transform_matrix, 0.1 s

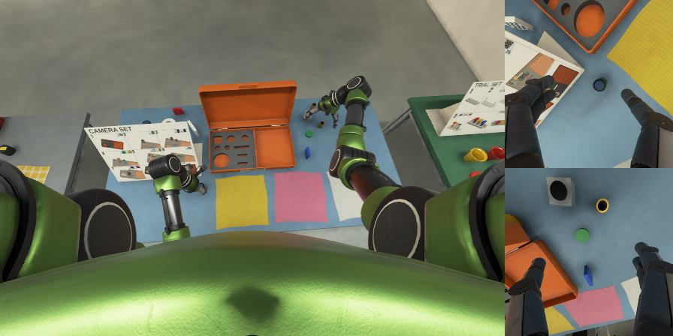R 648 -334 143, 0 0 -100, -25 -97 0, 126, tips 0 -75 146, 12 74 147, -12 74 147. L 347 240 144, 39 4 -92, -71 -62 -33, 98, tips 0 57 145, 12 -57 146, -12 -57 146. Base. Head 0 69. Camera 90 -1 939, 36 0 -93, 0 -100 0
right matrix: 0.967 -0.255 -0.004 0.648 -0.255 -0.967 0.000 -0.334 -0.004 0.001 -1.000 0.143; gripper: 0.126; thumb: 0.000 -0.075 0.146; index: 0.012 0.074 0.147; middle: -0.012 0.074 0.147
left matrix: 0.584 -0.713 0.388 0.347 -0.783 -0.621 0.038 0.240 0.214 -0.326 -0.921 0.144; gripper: 0.098; thumb: 0.000 0.057 0.145; index: 0.012 -0.057 0.146; middle: -0.012 -0.057 0.146
base: 0.000 0.000 0.000
head: 0.000 1.199

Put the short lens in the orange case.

right matrix: 0.967 -0.255 -0.004 0.648 -0.255 -0.967 0.001 -0.334 -0.004 0.000 -1.000 0.143
left matrix: 0.740 -0.591 0.321 0.348 -0.641 -0.765 0.070 0.246 0.204 -0.257 -0.945 0.133; gripper: 0.087; thumb: 0.000 0.049 0.146; index: 0.012 -0.051 0.147; middle: -0.012 -0.051 0.147
head: 0.000 1.197
